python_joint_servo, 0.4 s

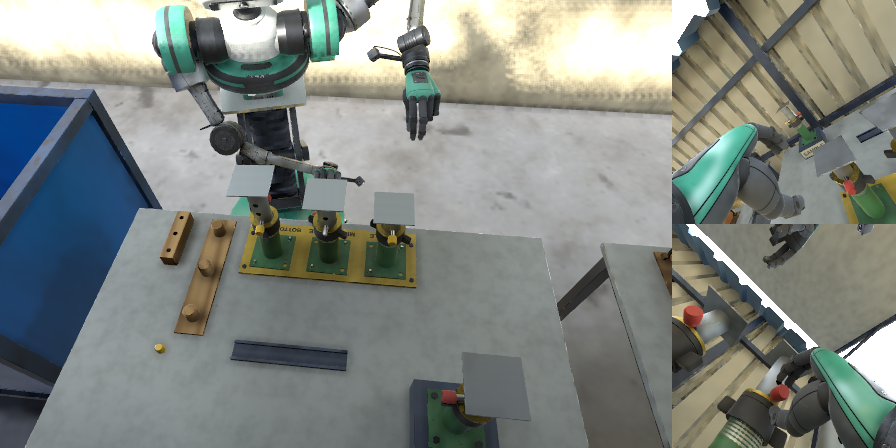R joints 44 -14 -84 55 -94 -93 95, 514 153 195, 96 -27 0, 4 15 99, 34, tips 15 22 124, 23 72 125, 6 71 126, -10 40 66, -21 39 60. L joints 49 122 -34 130 79 -20 39, 488 365 393, 48 -5 -88, -87 9 -48, 66, tips 15 -6 124, 24 -87 125, 6 -88 125, -10 -40 66, -21 -39 60. Torso joints 210. Base. Camera 1219 67 1074, -58 8 -81, 16 99 -1
right.servo_j([0.765, -0.252, -1.467, 0.955, -1.633, -1.620, 1.655])
right.gripper.move(0.034)
right.move_thumb(0.015, 0.022, 0.124)
right.move_index(0.023, 0.072, 0.125)
right.move_middle(0.006, 0.071, 0.126)
right.move_ring(-0.010, 0.040, 0.066)
right.move_little(-0.021, 0.039, 0.060)
left.servo_j([0.859, 2.123, -0.600, 2.266, 1.378, -0.356, 0.685])
left.gripper.move(0.066)
left.move_thumb(0.015, -0.006, 0.124)
left.move_index(0.024, -0.087, 0.125)
left.move_middle(0.006, -0.088, 0.125)
left.move_ring(-0.010, -0.040, 0.066)
left.move_little(-0.021, -0.039, 0.060)
torso.move(0.210)
base.move(0.000, 0.000, 0.000)

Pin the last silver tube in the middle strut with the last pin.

right.gripper.move(0.021)
right.move_thumb(0.015, 0.028, 0.124)
right.move_index(0.023, 0.063, 0.125)
right.move_middle(0.006, 0.063, 0.126)
right.move_little(-0.021, 0.039, 0.059)
left.move_ring(-0.010, -0.040, 0.067)
left.move_little(-0.021, -0.039, 0.059)
